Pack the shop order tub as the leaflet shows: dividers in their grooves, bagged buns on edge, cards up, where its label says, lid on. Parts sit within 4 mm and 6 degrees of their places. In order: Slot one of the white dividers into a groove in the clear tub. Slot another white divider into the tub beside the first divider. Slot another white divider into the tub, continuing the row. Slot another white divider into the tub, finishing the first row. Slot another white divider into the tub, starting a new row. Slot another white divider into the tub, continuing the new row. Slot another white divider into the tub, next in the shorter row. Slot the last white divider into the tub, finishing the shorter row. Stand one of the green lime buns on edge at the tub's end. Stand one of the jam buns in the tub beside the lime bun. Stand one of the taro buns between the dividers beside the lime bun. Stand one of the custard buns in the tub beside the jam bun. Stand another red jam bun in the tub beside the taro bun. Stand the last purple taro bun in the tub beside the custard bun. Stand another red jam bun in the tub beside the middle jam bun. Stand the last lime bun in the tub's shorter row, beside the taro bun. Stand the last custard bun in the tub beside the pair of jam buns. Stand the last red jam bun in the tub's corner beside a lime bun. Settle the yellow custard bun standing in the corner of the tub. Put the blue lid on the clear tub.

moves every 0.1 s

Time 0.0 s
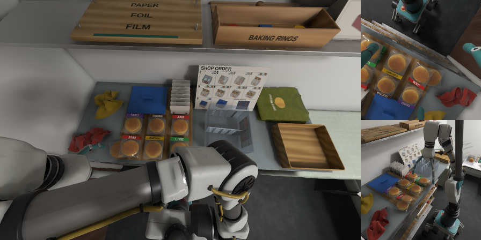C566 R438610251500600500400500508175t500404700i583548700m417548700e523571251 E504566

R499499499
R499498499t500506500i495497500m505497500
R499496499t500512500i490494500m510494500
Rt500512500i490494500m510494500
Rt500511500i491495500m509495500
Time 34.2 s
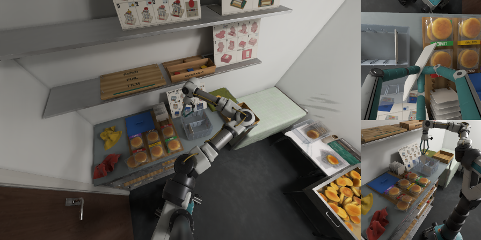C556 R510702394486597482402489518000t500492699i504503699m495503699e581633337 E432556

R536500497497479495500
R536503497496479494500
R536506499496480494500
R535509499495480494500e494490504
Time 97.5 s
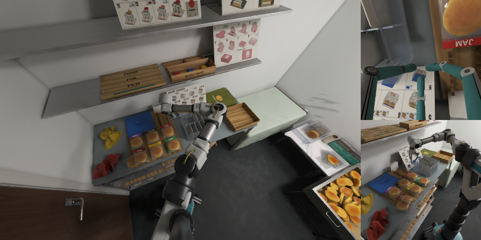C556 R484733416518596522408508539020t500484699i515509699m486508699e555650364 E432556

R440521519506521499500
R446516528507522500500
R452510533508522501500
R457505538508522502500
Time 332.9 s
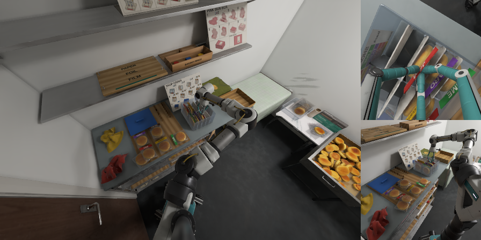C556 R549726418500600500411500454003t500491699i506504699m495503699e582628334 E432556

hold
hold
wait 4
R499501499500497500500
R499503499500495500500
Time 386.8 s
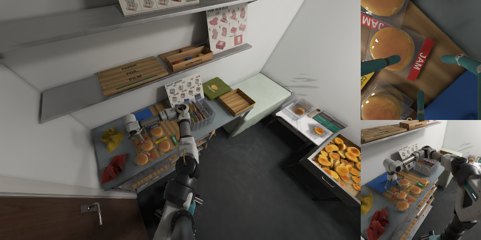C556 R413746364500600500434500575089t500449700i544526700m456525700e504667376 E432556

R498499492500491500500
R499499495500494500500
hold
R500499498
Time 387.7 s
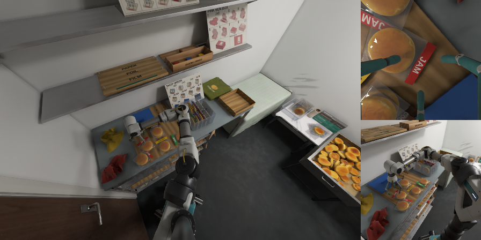C556 R412749363498600502429497571089t500449700i544526700m456525700e504668376 E432556

R502516498
R502513498499500498500
R502509497495500495500
R502507497492500492500
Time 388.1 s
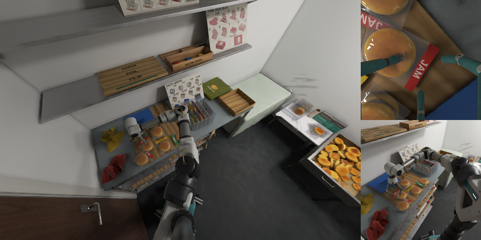C556 R413753363501600499429501571088t500450699i544526700m456525700e503670376 E432556

R501506497491500491500t500499500
R502506497490500490500t500498500
R502506497491500490500
R502504497493500493500t500497501
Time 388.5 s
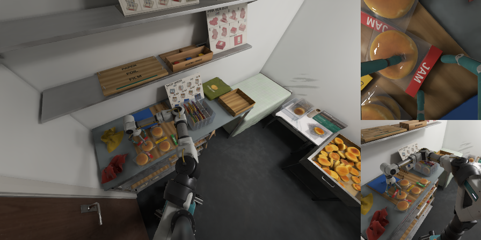C556 R414756361512599488430517570088t500451699i544526700m456525700e497672375 E432556

Rt500496501
hold
Rt500495500
hold
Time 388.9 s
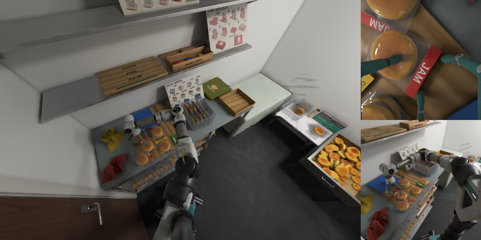C556 R414756361514598486431520569089t500449700i544526700m456525700e495672374 E432556

Rt500495500
hold
hold
hold
hold
hold
Rt500497500
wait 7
R505500497497499496500t500500501i499499500m501499500
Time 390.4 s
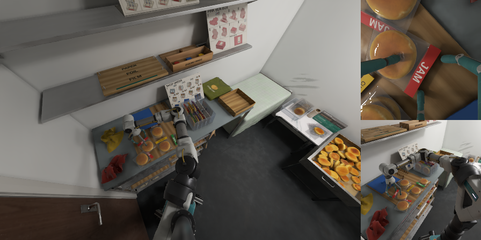C556 R414756361514598486431520569090t500448699i544526700m456525700e495672374 E432556

R508499496493499492500t500507500i494496500m506497500
R506496497488499487500t500512500i490494500m510494500
R503494499486500485500t500512500i490494500m510494500
R498493501485500484500t500512500i489494500m511494500e458504489
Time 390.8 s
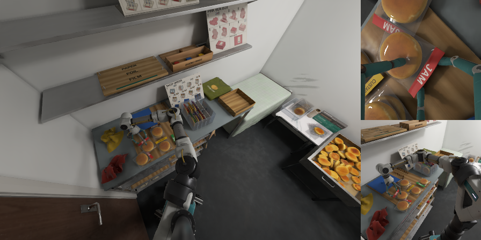C556 R416755360526593475434537565068t500460700i535520700m464520700e489673373 E432556

R495495503485500484500t500512500i489494500m511494500e453506485
R494497504488499487500t500512500i489494500m511494500e458505485
R495499503492499492500t500512500i489493500m511493500
R497500502496500496500t500512500i489493500m511493500
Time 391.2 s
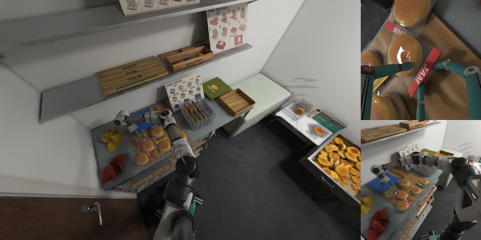C556 R416753361541582460441557557033t500478700i520511700m479512700e476674369 E432556

R498500502t500512500i488493500m511493500
Rt500511500i489494500m512493500
Rt500505499i494496498m506496498
Rt500506498i492495497m508496497
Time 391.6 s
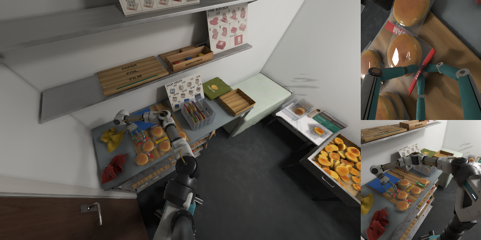C556 R415754361541582459442558557011t500488700i510506700m489506700e473675368 E432556

R501498498t500507498i492496497m507496497
R502490497
R505480495501500501500e506487506
R509467491501500502500e516478510
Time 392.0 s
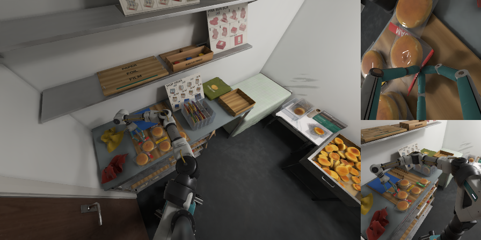C556 R416750361541582460441557557003t500491699i506505699m495505698e475673368 E432556

R513458487502500504500e526475513
R518452483503501507500e538476515
R522448479505502510500e549476516
R526446476506502512500
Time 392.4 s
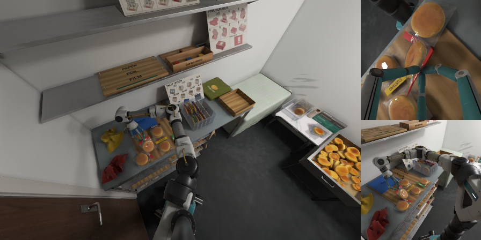C556 R421735355533587464437549561002t500492699i506505699m495504698e487665374 E432556

R530446474506502514500i496497499
R533446478506501515500
R538446484506499515500
R542449495505495514500t500504499i496496498
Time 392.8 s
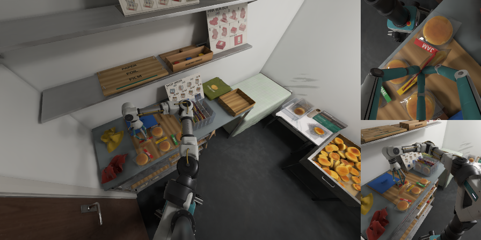C556 R431717349516595472430531564002t500492699i506505699m495504698e508657377 E432556

R547453506503491512500
R550460519502487510500
R551466528501485509500
R551470533501483507500
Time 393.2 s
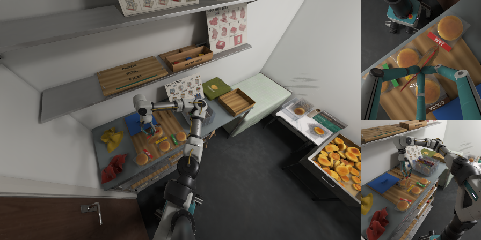C556 R447704357507597476418519554002t500492699i505505699m495503698e529654375 E432556

R551471535501482506500t500503499i497497499
R551471536502482506500m501499500
R552472536502482506500i498497499
R553474536502482505500
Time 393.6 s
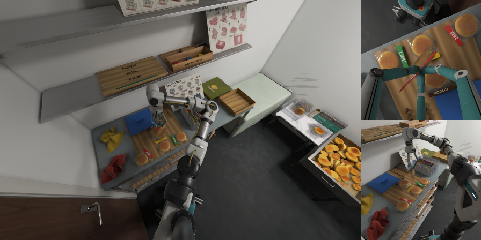C556 R464695369504598479407511535002t500492699i505505699m495504698e545652369 E432556

R553476535502482505500t500502499i499497499m500499500
R554478535503482505500m499500500e537494480
R555479534503483505500t500502500e539490477
R557482534503483504500m500499500e538485475
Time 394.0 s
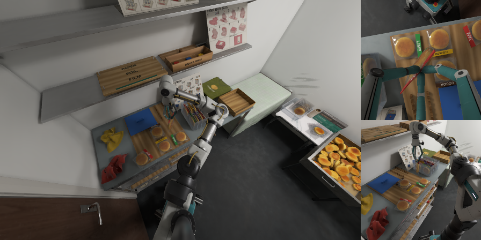C556 R482688382502598482401504516003t500491700i506505699m494504698e558651362 E432556

R558484533503484504500t500504499i496496498m502498499e537482473
R558487533504484503500m502498500e536475470
R559489532504485504500t500503499i497497499m501499500e534468467
R560492531504485503500i498498499m500500501e531462465
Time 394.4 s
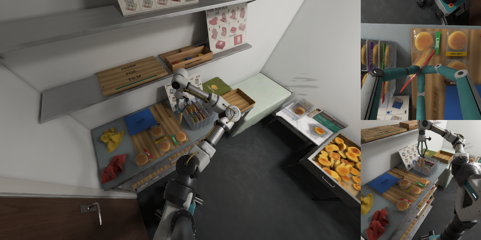C556 R500685392500599486400500499002t500492700i506505699m495503698e570643352 E432556

R561494531504486503500t500502499e525458465
R561496530504486503500i499498499m499500500e520458466
R561498530504487503500e514461469
R561499529505487503500t500502500e511476477
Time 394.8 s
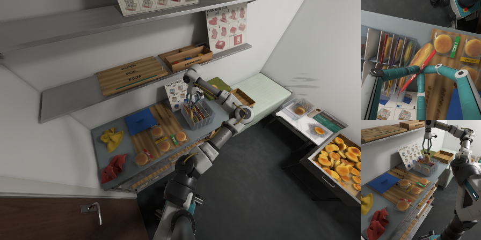C556 R523684405498599489402496481003t500492699i506505699m494504699e578629340 E432556

R561501529505488502500
R562502529504488502500
R561503528504488502500
R556502526504489501500
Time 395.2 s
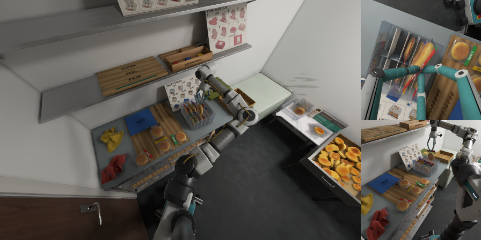C556 R541685414496600493405494469003t500492700i506505699m494504699e581627335 E432556

R550502523504490501500
R540501518503492500500
R530500513502493500500
R517499507
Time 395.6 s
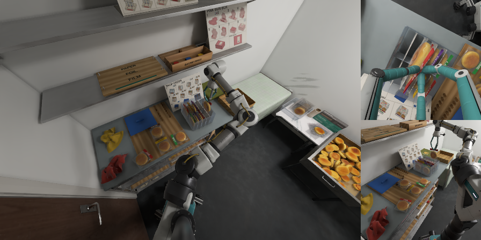C556 R557686422495600496409493458003t500492700i506505699m494504699e582630335 E432556

R507499503i499498500
hold
R499498499501500499500
hold
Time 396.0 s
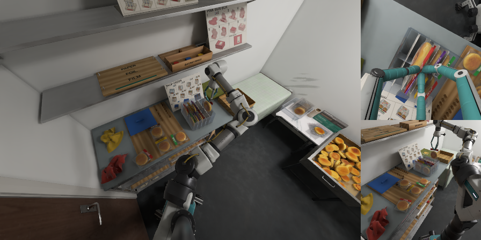C556 R559686422495600496410494457003t500492700i506504700m494504699e582630335 E432556

hold
hold
hold
hold
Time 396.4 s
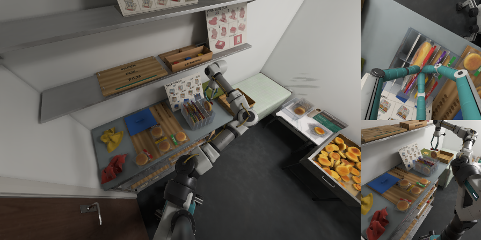C556 R559686422496600496410495457003t500492700i506504700m494504699e582630335 E432556

R497499499
hold
hold
hold
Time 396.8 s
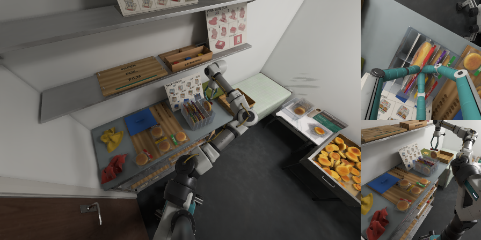C556 R558686422496600496410495457002t500492700i506504700m494504699e582630335 E432556

hold
hold
R498501500500499501500
R498504501
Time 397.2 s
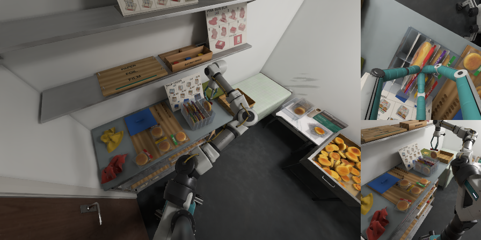C556 R558686423495600496410494457002t500492700i506504700m494504699e582630335 E432556

R497506502500498501500
R497507502
R497507502500498500500
R497508502
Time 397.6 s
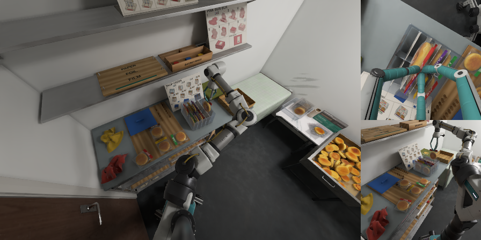C556 R557689424495600496411493455002t500492700i506504700m494504699e582631336 E432556

R498514501
R498523500
R499535499
R499544499
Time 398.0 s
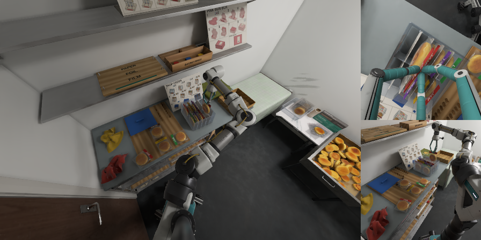C556 R557698424495600496411494455002t500492700i506504700m494504699e582633336 E432556

R500550499
R500552499
R501551499
R502549499501499500500
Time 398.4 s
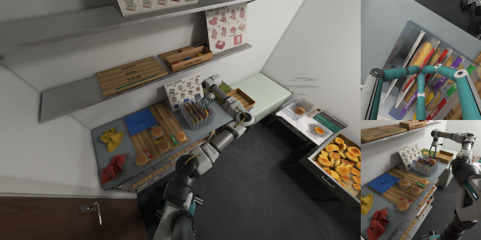C556 R558716425495600496411493455003t500492700i506505700m494504699e583637336 E432556

R502542499
R502533498
R501521498
R499512498
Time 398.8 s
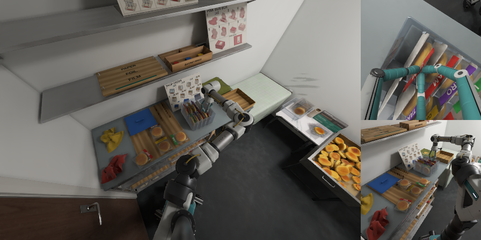C556 R558728424495600496411494454003t500492700i506504700m494504699e584640336 E432556

R497506498
R496504498
hold
R497501498
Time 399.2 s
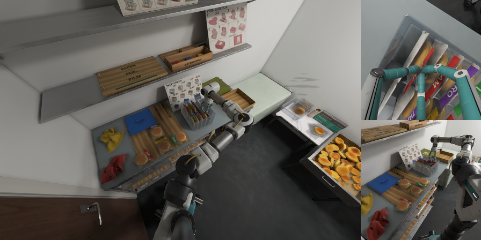C556 R558729424495600497411494454003t500492700i506504700m494504699e584641337 E432556

R498500498
hold
hold
hold
hold
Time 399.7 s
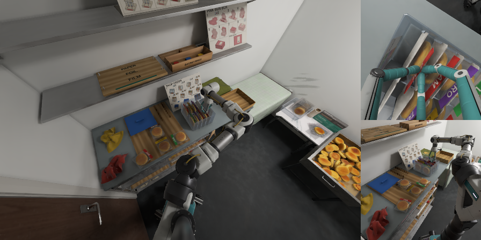C556 R557730424495600497411494454003t500492700i506504700m494504699e584641337 E432556

hold
hold
hold
hold
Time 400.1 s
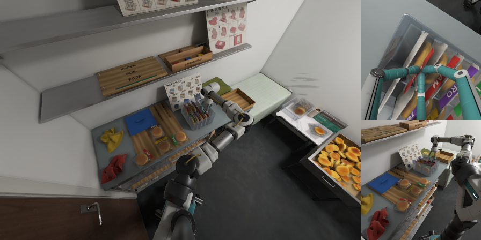C556 R558730424495600497411494454003t500492700i506505700m494504699e584641337 E432556

R499499498
R500499496
R501499493
R503499491
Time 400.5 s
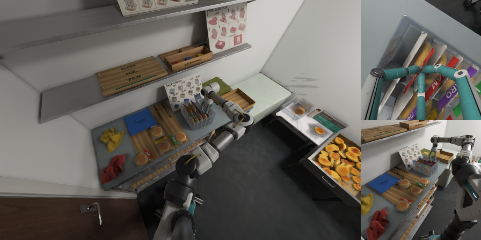C556 R558730423495600497411494454003t500492700i506505700m494504699e584641336 E432556

R503499491
R502498492
R501497495
R501495498
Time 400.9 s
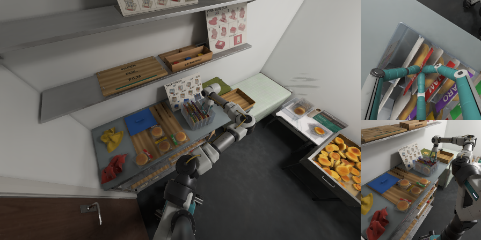C556 R559730421495600497411494454003t500492700i506505700m494504699e586640334 E432556

R500493501
R500491503
R499490504
R500491503
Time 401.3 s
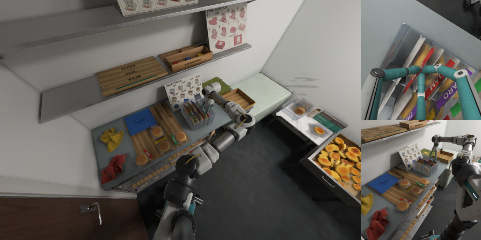C556 R559727422495600497411494454002t500492700i506504700m494504699e585640334 E432556

R500493502
hold
hold
hold
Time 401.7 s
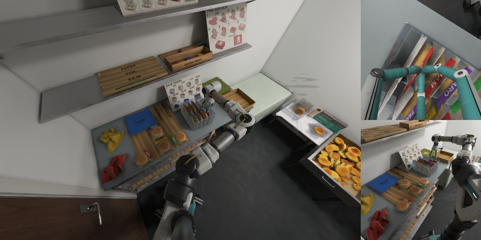C556 R559726423495600497411494454002t500492700i506504700m494504699e585639335 E432556

hold
hold
R499498498502500501500
R500498497504501502500
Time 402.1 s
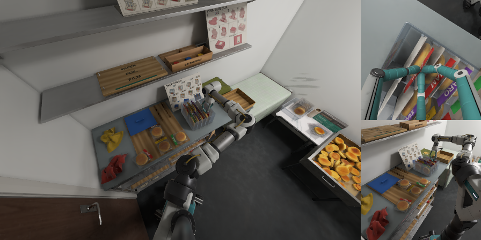C556 R559726423494600497412494454002t500492700i506504700m494504699e585639334 E432556

R500498496506501503500
R500499496506500503500
R500499497505500503500
R500499497504500502500
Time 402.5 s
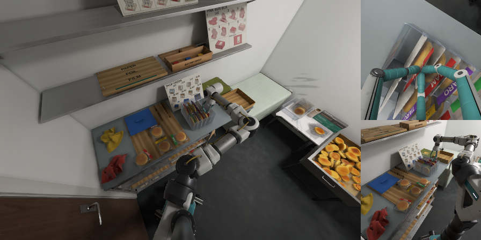C556 R559726422491600504411494454002t500492700i506504700m494504699e588640330 E432556

hold
hold
hold
hold
